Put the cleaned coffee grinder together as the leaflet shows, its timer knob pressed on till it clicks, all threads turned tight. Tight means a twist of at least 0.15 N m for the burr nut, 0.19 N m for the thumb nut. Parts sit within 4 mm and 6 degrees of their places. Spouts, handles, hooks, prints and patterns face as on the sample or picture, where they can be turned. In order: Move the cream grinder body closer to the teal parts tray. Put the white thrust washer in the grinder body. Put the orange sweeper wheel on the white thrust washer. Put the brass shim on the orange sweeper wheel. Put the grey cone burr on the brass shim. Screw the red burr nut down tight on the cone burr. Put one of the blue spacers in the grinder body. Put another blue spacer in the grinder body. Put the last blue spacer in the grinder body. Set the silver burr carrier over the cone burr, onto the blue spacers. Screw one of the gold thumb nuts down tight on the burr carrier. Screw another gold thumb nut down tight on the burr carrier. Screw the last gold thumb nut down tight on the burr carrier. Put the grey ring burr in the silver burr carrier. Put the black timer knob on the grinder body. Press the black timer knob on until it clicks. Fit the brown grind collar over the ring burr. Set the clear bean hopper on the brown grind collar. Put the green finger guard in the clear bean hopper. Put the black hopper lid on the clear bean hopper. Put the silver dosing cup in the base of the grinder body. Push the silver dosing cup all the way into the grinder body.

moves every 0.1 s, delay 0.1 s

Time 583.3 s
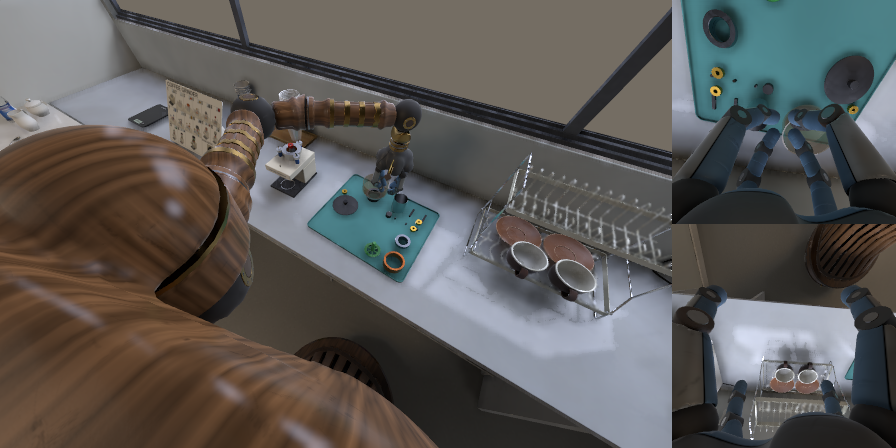C555 R643585229500600500470500595195t500390679i609500679m500609679r391500679e637543129 L554655398500600500413500450024t500522678i522500678m500478679r478500679e453578384

L543513477500471499500e544514497
L542515477500473499500e544514495
L541518478500476499500e543514493
L536522480500481499500
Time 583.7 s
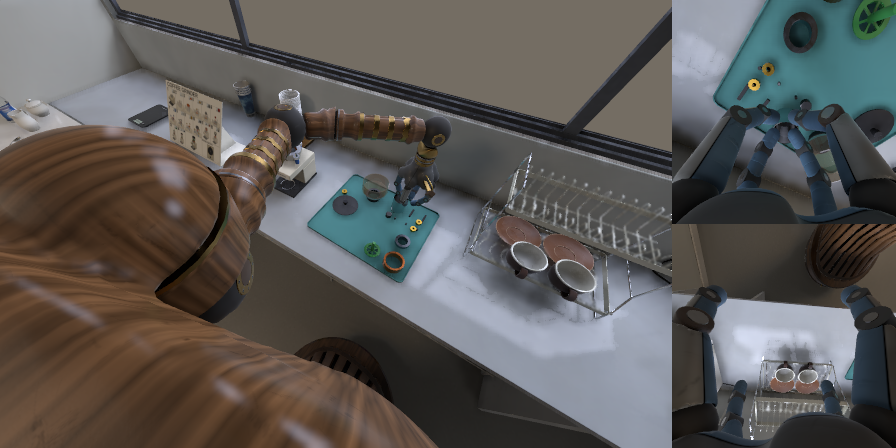C555 R643585229500600500470500595195t500390679i609500679m500609679r391500679e637543129 L574662388499600500442499419024t500522678i522500678m500478679r478500679e472584382

L527524485501489499500
L517522490501495499500
L507516495
L501508499
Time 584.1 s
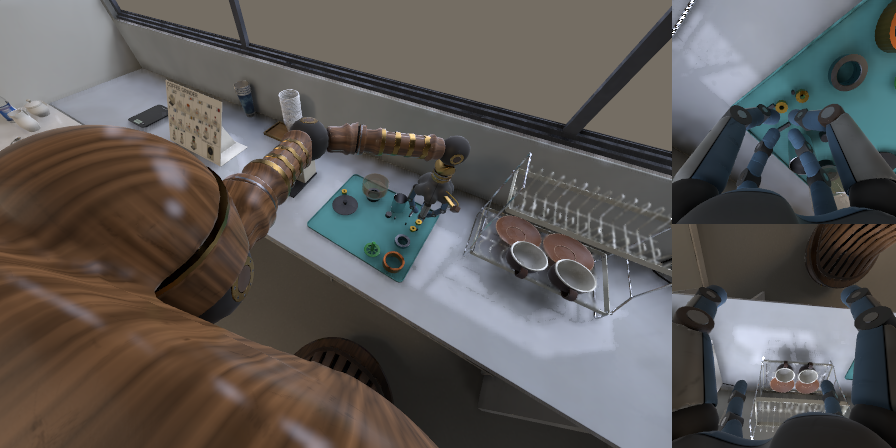C555 R643585229500600500470500595195t500390679i609500679m500609679r391500679e636543129 L585672382499600500455500410024t500522678i522500678m500478679r478500679e481590379

L499503500
hold
hold
hold
